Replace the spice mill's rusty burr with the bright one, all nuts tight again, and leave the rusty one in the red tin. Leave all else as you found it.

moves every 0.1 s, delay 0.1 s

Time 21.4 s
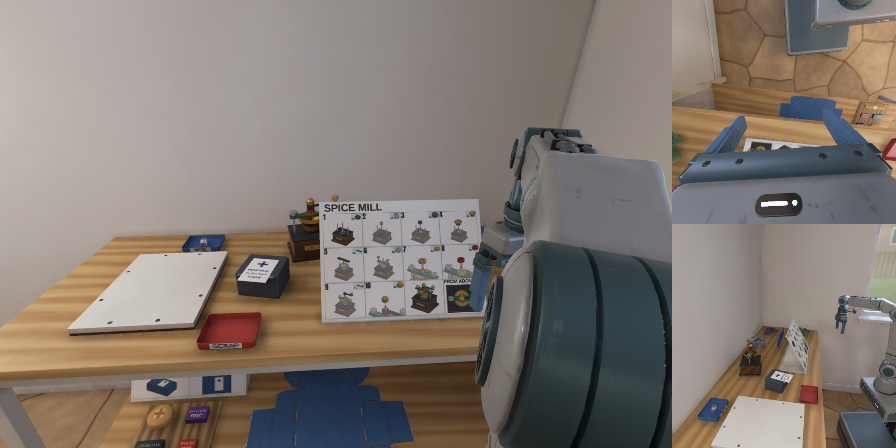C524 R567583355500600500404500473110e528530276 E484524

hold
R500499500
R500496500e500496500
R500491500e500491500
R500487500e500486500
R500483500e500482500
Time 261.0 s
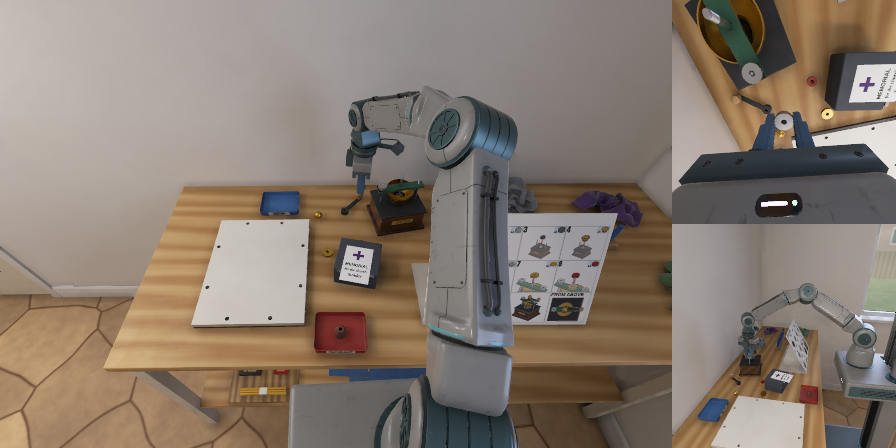C549 R518659423500600500494500400024e546567346 E497549

R561468518500458500500
R562475518500458500500
R562492518500458500500
R557513516500459500500
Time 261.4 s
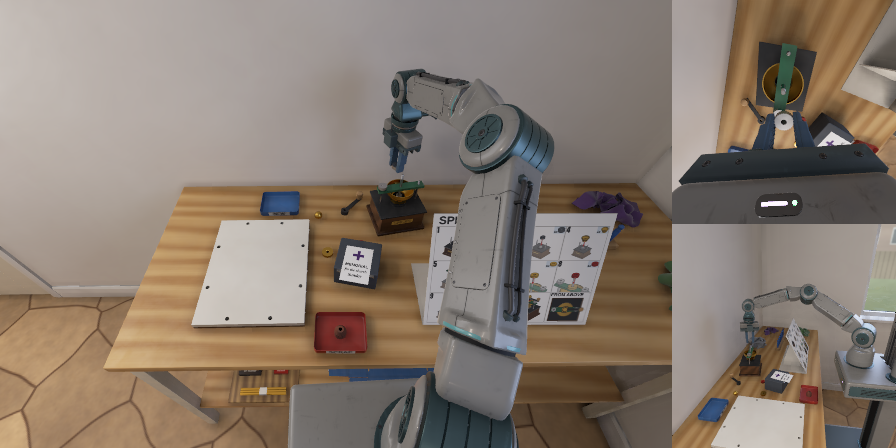C549 R543646430500600500550500414024e559570345 E497549

R540533512500462500500
R521542507501468500500
R506531502501480500500
hold
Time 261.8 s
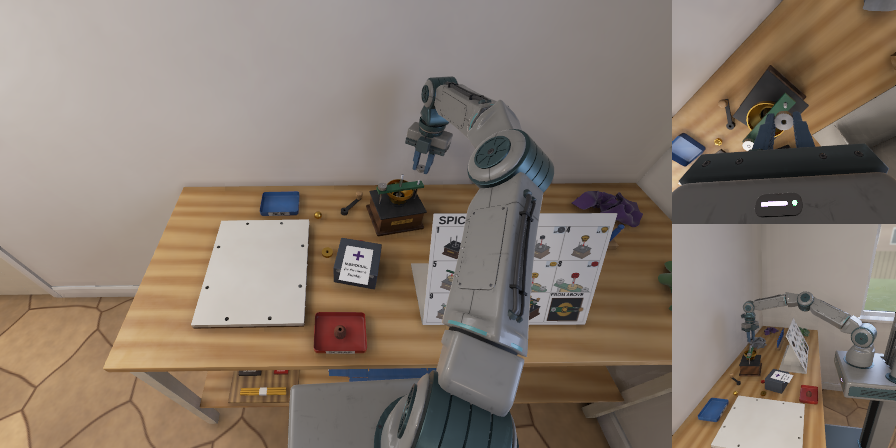C549 R560656435500600499587500450024e566582348 E497549

R500500500
hold
hold
R500508499
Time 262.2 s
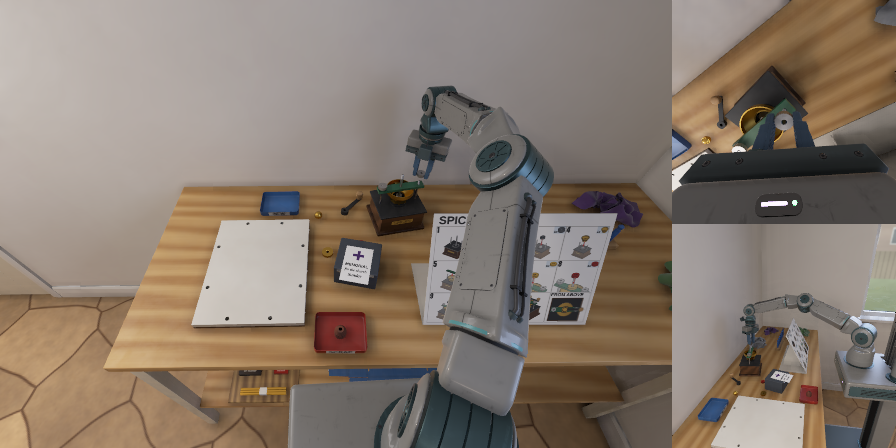C549 R560659435500600500590500456024e567584348 E497549

R500514499
R500517500
R500513501
R500509500
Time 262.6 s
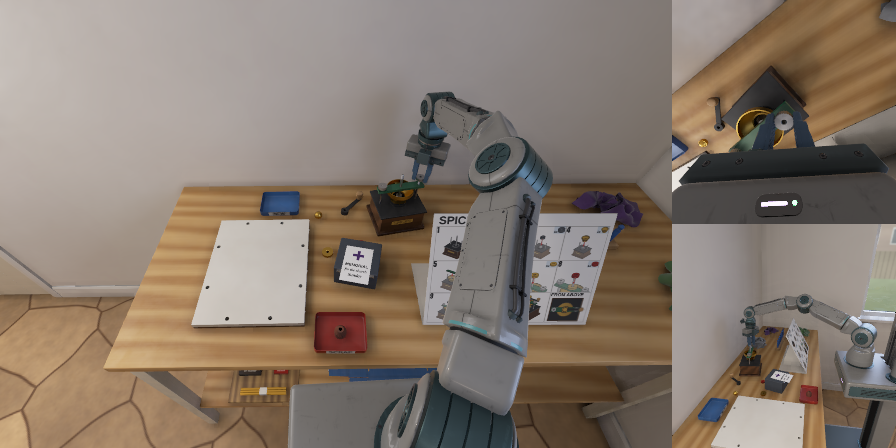C549 R560664435500600500590500456024e567585349 E497549

hold
hold
R500501500500524500500
R500501500500549500500
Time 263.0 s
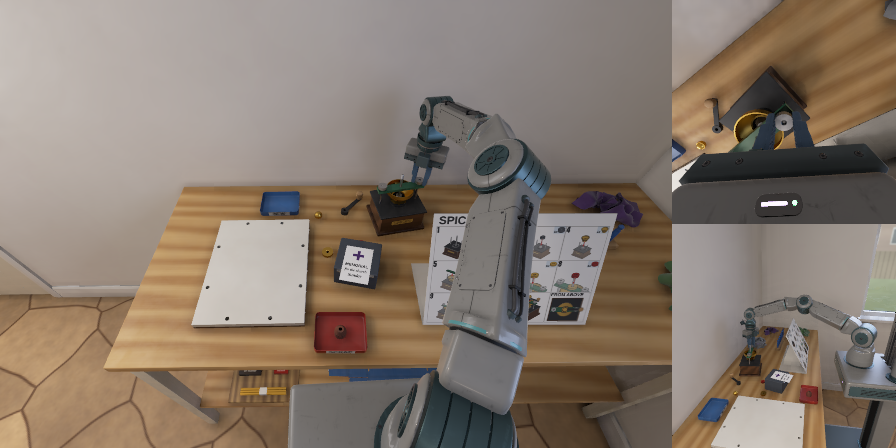C549 R560666435500600500590500456023e567586349 E497549

R500501500500562500500e494496501
R500501500500563500500
R500501500500563500500
R499501500500563500500
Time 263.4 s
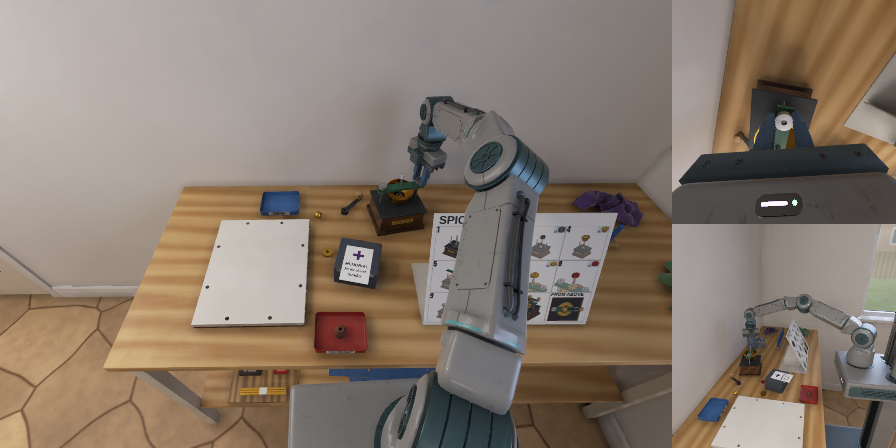C549 R560665435500600500535500406023e565584349 E497549

R499501501500563500500
R499501501500563500500
R500501501500563500500
R500501501500563500500
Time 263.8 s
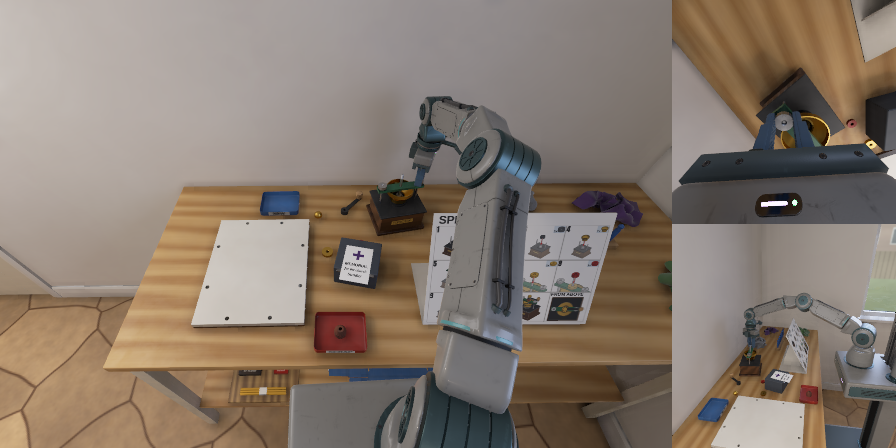C549 R560665435500600500450500413023e561582350 E497549

R500501501500563500500e493498502
R500501501500563500500
R500501502500563501500
R500501502500563500500
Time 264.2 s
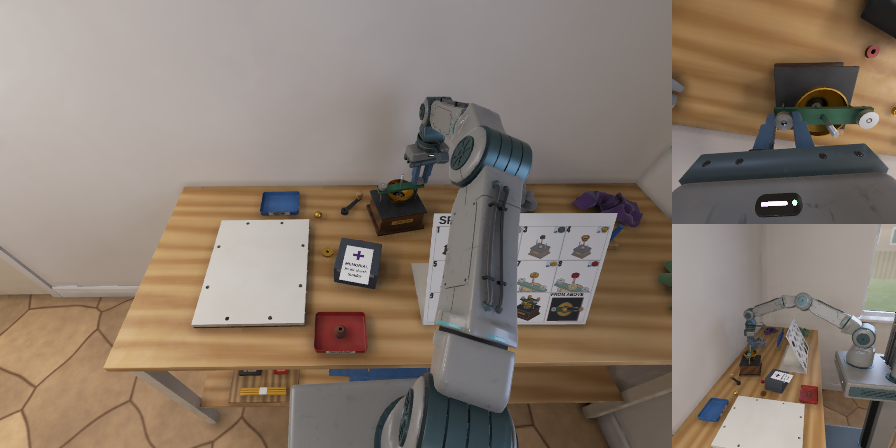C549 R560666435500600500401500483023e557580350 E497549

R500501502500563500500
R500501502500563500500
R501501502500563500500
R501501502500563500500
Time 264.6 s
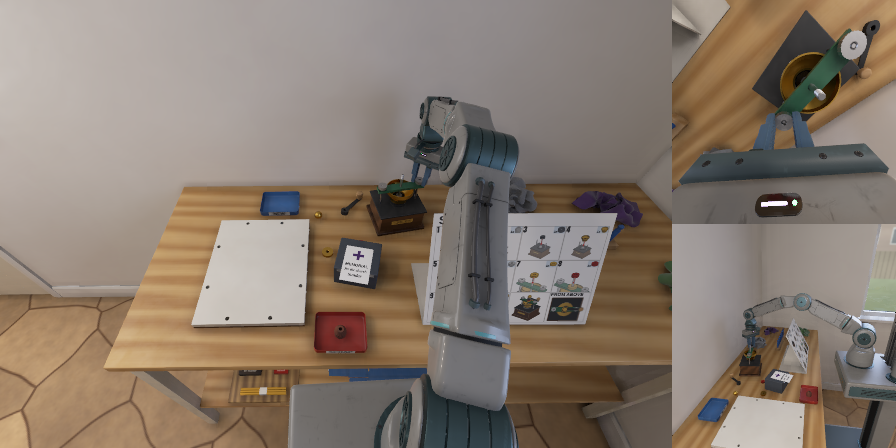C549 R560666435500600500424500565023e553580351 E497549

R501501501500563500500
R501501501500563500500
R501501501500563500500
R501500501500559499500
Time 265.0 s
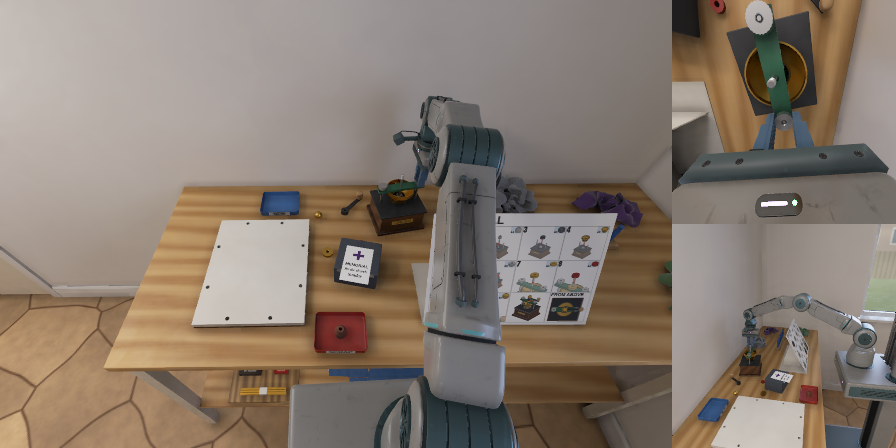C549 R560666435500600500502500600023e548579352 E497549

R501500501500539499500
R501501501500516500514
hold
hold
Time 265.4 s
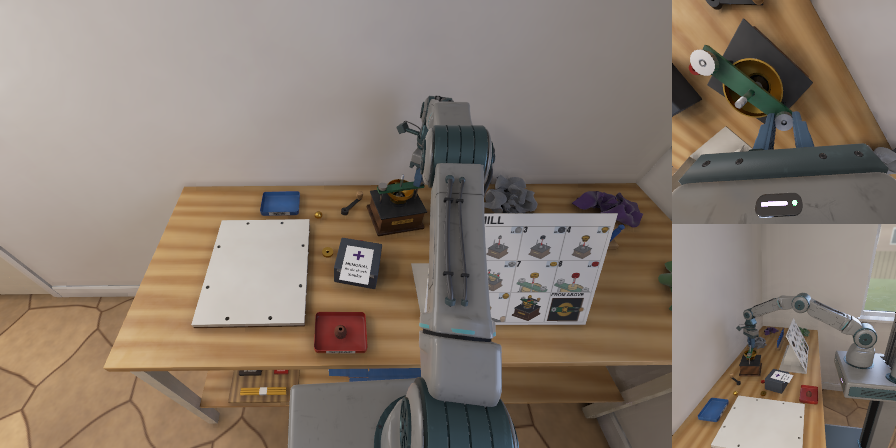C549 R560666435500600500555500583035e545579353 E497549

hold
R500499500500496499500
R500499500500476499500
R500500500500454500500
